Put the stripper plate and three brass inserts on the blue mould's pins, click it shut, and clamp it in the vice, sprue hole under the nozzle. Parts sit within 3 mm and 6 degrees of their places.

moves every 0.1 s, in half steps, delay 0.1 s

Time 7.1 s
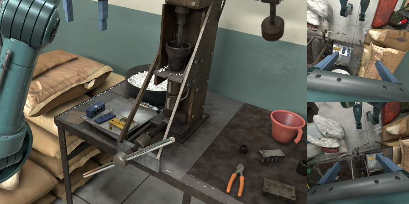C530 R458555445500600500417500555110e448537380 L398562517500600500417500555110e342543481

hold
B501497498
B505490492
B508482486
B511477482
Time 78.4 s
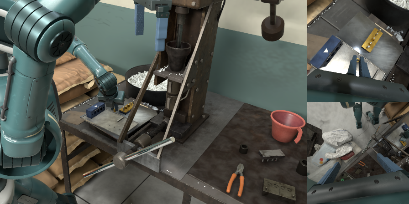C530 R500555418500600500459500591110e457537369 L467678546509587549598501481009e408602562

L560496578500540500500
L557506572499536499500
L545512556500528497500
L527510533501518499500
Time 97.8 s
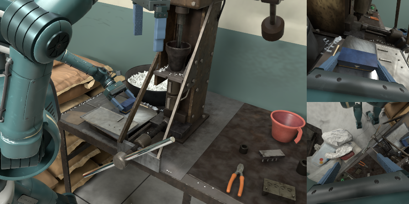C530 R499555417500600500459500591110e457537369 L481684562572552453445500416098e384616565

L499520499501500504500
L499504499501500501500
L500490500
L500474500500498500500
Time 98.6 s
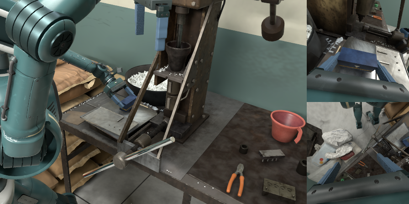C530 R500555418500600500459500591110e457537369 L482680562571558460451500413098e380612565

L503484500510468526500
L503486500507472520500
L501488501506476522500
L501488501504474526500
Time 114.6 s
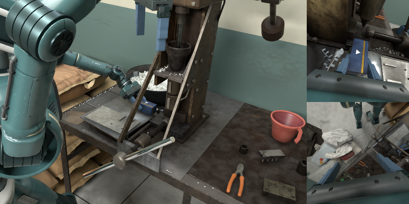C530 R500555418500600500459500591110e457537369 L500684559568559456445500416045e396623564

L506494500
L503494500497500497500
hold
hold
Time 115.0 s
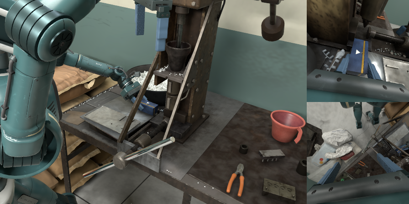C530 R500555418500600500459500591110e457536369 L502684560568559456445500416045e398624563

hold
hold
hold
hold
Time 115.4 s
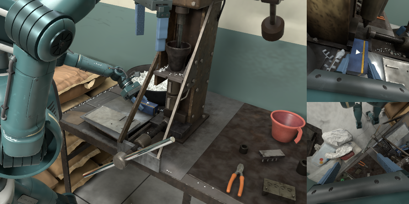C530 R500555418500600500459500591110e457537369 L502684560568558455445500416045e398624563

hold
hold
hold
hold
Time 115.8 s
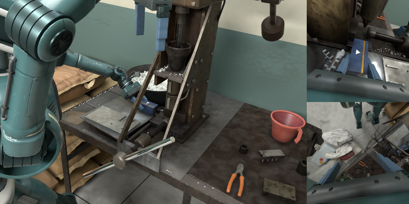C530 R500555418500600500459500591110e457537369 L502684560568558455445500416045e398624563

hold
hold
hold
hold
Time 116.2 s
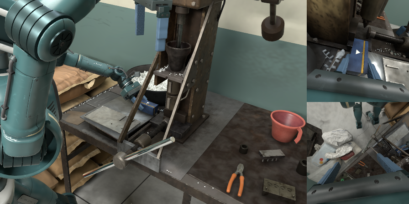C530 R500555418500600500459500591110e457537369 L502684560568558455445500416045e398624563

hold
hold
hold
hold
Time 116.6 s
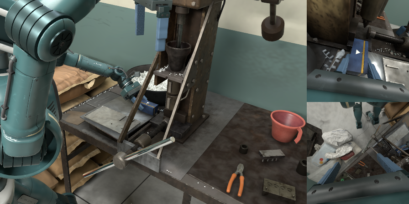C530 R500555418500600500459500591110e457537369 L502684560568558455445500416045e398624563

hold
hold
hold
hold
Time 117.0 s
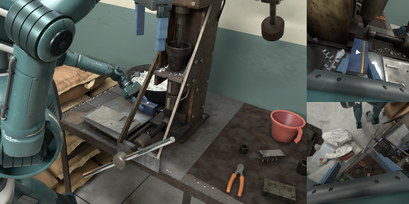C530 R500555418500600500459500591110e457537369 L502684560568558455445500416045e398624563

hold
hold
hold
hold
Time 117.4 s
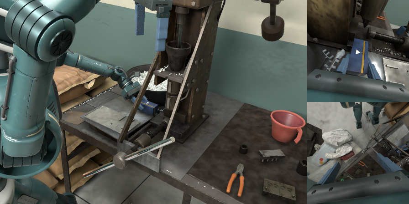C530 R500555418500600500459500591110e457537369 L502684560568558455445500416045e398624563

hold
hold
hold
hold
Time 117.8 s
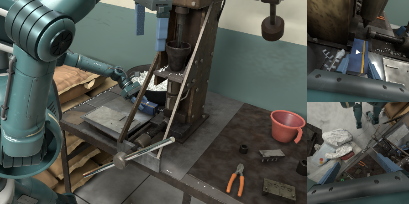C530 R500555418500600500459500591110e457537369 L502684560568558455445500416045e398624563

hold
hold
hold
hold
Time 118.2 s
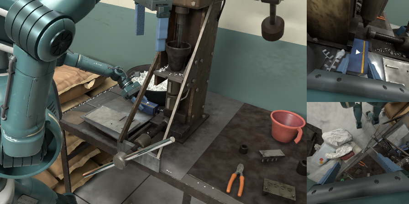C530 R500555418500600500459500591110e457537369 L502684560568558455445500416045e398624563

hold
hold
hold
hold
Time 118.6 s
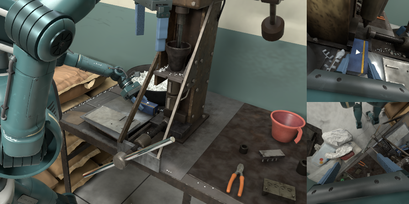C530 R500555418500600500459500591110e457537369 L502684560568558455445500416045e398624563

hold
hold
hold
hold
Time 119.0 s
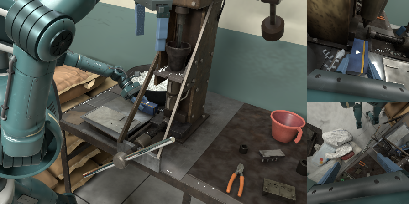C530 R500555418500600500459500591110e457537369 L502684560568558455445500416045e398624563

hold
hold
hold
hold
